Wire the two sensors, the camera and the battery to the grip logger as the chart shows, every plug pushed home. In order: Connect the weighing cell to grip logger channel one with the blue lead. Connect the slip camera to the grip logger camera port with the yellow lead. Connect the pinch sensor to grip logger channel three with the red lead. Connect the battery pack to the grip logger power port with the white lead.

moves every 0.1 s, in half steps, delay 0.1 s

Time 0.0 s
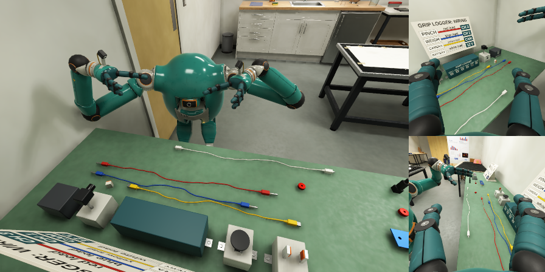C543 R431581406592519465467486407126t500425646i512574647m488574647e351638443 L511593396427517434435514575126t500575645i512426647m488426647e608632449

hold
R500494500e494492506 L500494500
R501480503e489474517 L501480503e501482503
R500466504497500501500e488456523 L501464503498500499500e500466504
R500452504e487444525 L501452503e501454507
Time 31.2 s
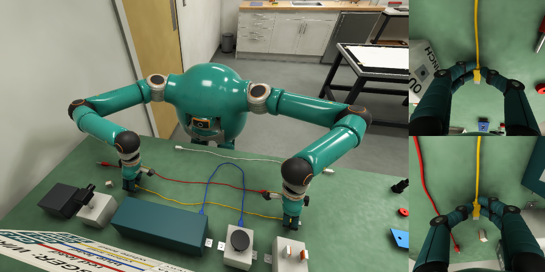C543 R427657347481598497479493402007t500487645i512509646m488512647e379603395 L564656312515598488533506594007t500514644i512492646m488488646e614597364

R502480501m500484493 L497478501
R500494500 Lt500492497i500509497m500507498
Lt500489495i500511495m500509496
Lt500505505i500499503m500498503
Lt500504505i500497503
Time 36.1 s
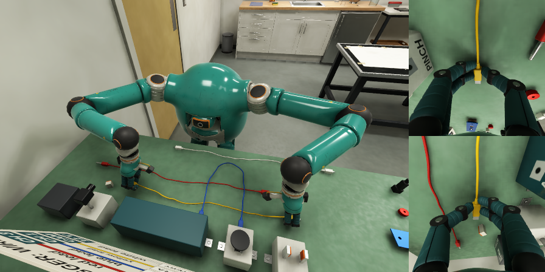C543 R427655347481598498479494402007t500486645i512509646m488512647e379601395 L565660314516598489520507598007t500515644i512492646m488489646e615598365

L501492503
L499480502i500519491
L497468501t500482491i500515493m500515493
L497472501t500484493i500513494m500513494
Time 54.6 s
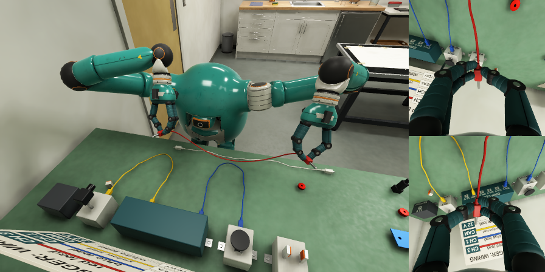C543 R464608364495585448594486468006t500487644i512509646m488512647e395571391 L570608333477586454597516481007t500515644i512493646m488490646e632587409

R548568435511482501500 L511566449509518491500t500480491i500517492m500518492
R538574434513484500500 L500572450512518491500t500477489i500519491m500519491
R529578434517484498500e515554467 L492578452514516491500i500519490
R515584438520488497500e506554476 L481584456518512492500
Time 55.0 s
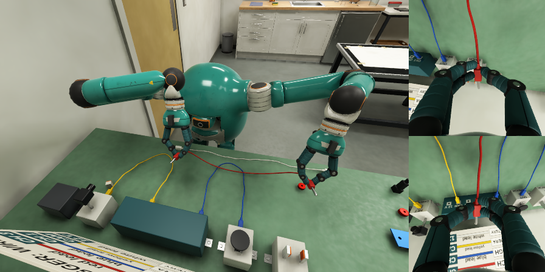C543 R475624350500590457597490479006t500487644i512509646m488512647e401583381 L572624322477590464594511468007t500515644i512493646m488489646e630585400

R504586441521490495500e502564479 L469586461521510491500
R493588446523492494500e498574483 L462586466523506492500
R484582453524496493500e495572488 L459580471523504492500t500479490i500517491m500518492
R483564464517498493500e496548495 L462562477519502494500t500483492i500514493m500515493
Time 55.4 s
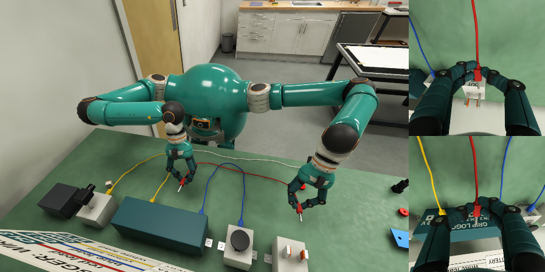C543 R476642338506596474598490485006t500487644i512509646m488512647e402597377 L565643314481596481593512464007t500515644i512493646m488489646e623587381

R484550475514500496500t500522489i500483492m500480491 L471548487515500497500t500484493i500514494m500514494
R491524488506500497500t500517492i500487494m500484493 L483522493t500483492i500515493m500515493
L496508500501500498500t500484493i500514494m500514494
hold
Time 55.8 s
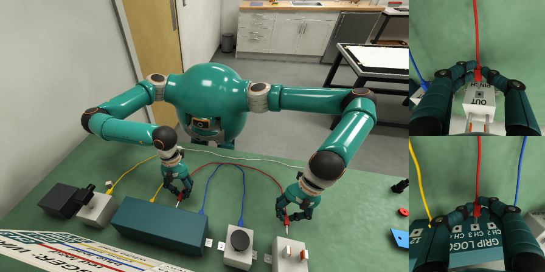C543 R473652334509598482598488484007t500487645i512510646m488512647e401602377 L560652312483598490593513465007t500515644i512492646m488489646e619588373

hold
L500500500
hold
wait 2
R498500492501500498500 L499496490504500502500
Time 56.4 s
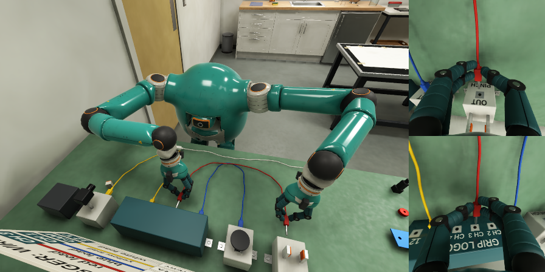C543 R473651334509598482598488484007t500487645i512510646m488512647e401602377 L560651312483598490593512465007t500515644i512492646m488489646e619588374

R493502483502500496500 L496494482505498503500
R493504480502500496500 L495496479
R493502483 L495496479504500502500
R494500481 L496498478
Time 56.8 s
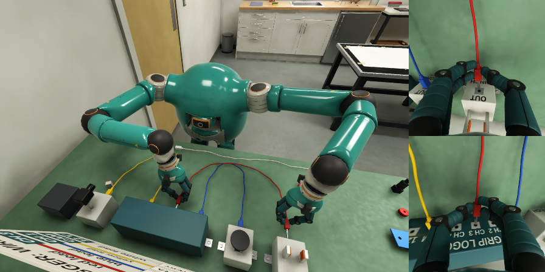C543 R472652330511598483598486484007t500487645i512510646m488512647e400603377 L559650308482598493593515466007t500515644i512492646m488489646e616589370

R493500478 L494500477500500500500
R493502476 L494500477
R494500477 L494498477
R492500473t500520490i500484493m500482492 L494498474t500483492i500515493m500515493e483496482
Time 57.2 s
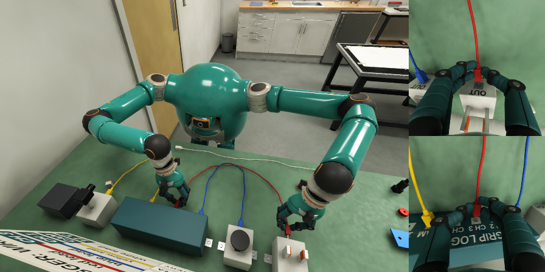C543 R471651326511598483598486484007t500487645i512510646m488512647e402603376 L558650303482598493593515466007t500515644i512492647m488489646e614590366

R492502473t500522489i500482492m500480491 L493502471t500480490i500517491m500517492
R490500467498500499500t500524487i500481491m500478490 L490500467t500478489i500519490m500519491
R489500462 L489500465t500477488i500520490m500520490
R491502470 L491500470
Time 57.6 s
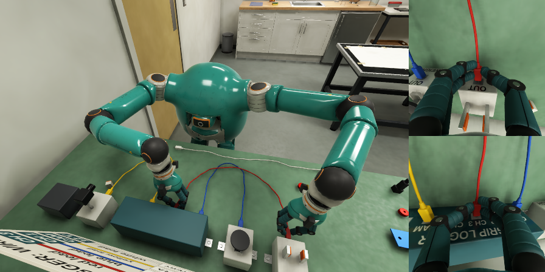C543 R470652322512598485598486485006t500487645i512510646m488512647e403604375 L557650300482598494593515466007t500515644i512493646m488489646e610590363

hold
hold
L495498484
R497500489 L498498492
R499500497 L500498500
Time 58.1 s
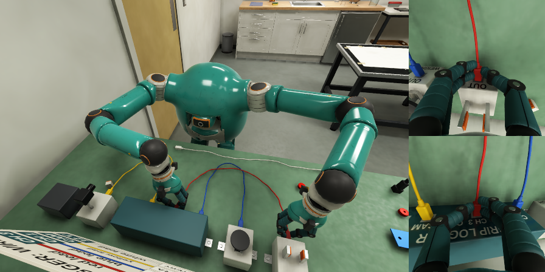C543 R470652322512598485598486485006t500487645i512510646m488512647e403604375 L557650300482598494593515466007t500515644i512493646m488489646e611590363

R498500499 L499498502
hold
hold
hold
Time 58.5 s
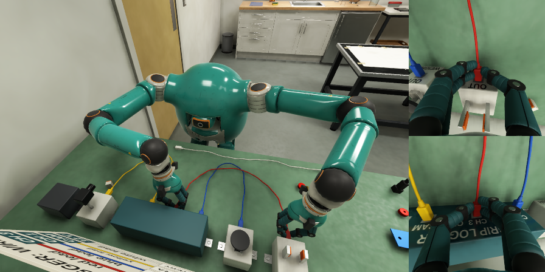C543 R470652323512598484598486485006t500487645i512510646m488512647e402604375 L557650300482598493593515466007t500515644i512493646m488490646e611589364

hold
R497500496t500521489i500483492m500481491 Lt500479490i500516491m500517492
R498500495t500510495i500494496m500492495 L499498497t500490496i500505496m500506496
Rt500496500i500507500m500504499 Lt500503500i500491499m500494499
R499494497497502501500t500491501i500511501m500508500 L500492500499498502500t500507501i500487500m500490500
R501476507493510501500t500490501i500512501m500509500 L506476510494490503500t500508501i500486501m500490500
R504458522487520502500m500506500 L516464520486480504500t500506501i500492501m500493501
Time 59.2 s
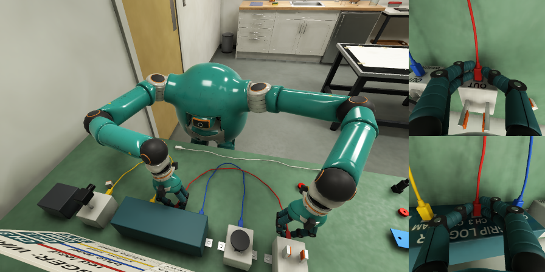C543 R470651322511598482598486483019t500481645i512517647m488518647e402602376 L557649300481598492593516467019t500519645i512484646m488483646e613589366

R505454532483526502500t500498500i500503500m500502500e487464511 L528460529483474507500t500502501m500498501
R507460538481528501500e486462513 L536464531482470508500
R505470537479530500500i500499500e490472510 L541474529484468509500t500499500
R504480539480530499500 L546482529485470510500
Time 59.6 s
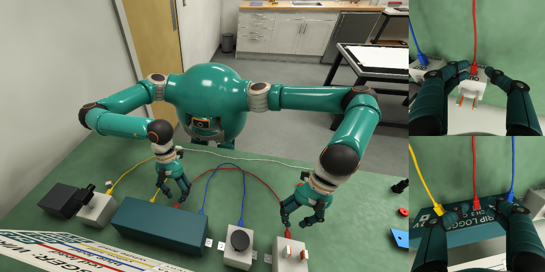C543 R471641329505594467593483467027t500477645i512522647m488521647e399595378 L563641305479595475597517485027t500523646i512479646m488479647e623586381

R504484539481530497500 L550486529484470512500
R503490540483530498500 L554490531484468512500
R505494541483530498500 L555494532484468512500
R505498541483532498500 L555498532487468511500e522506587
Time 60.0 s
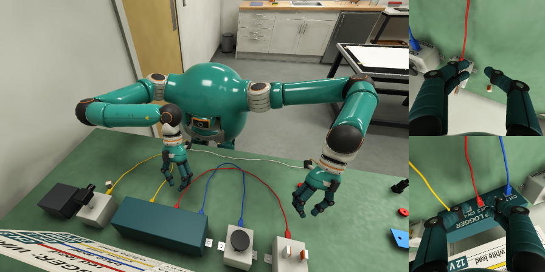C543 R471638337498588453583475449027t500477645i512521647m488521647e400593379 L575638312479589459597525506026t500522645i512479646m488479647e630585400

R504500543486534497500 L556500530490466510500e517508582
R504502543488534496500 L558502531491466509500
R506502544493534496500e532474488 L560502532495466509500
R505506546498534495500e535460494 L559504534501464507500
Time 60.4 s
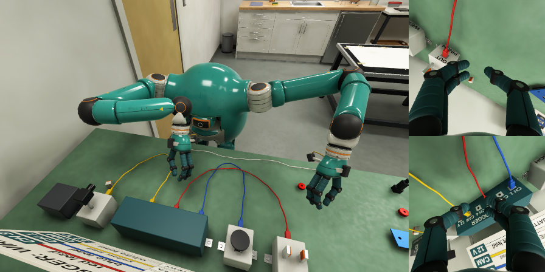C543 R472638347487583446567467434027t500477645i512521647m488521647e406590376 L587638318485584447590534527026t500522645i512479646m488479647e632586416

R505506541506534492500e529462497 L557506533509464505500
R504508539514532491500e521468500 L553508528515466501500
R504508534517530489500e512470504 L547510523521470500500
R504510531521528486500e505476507 L542512523525472500500
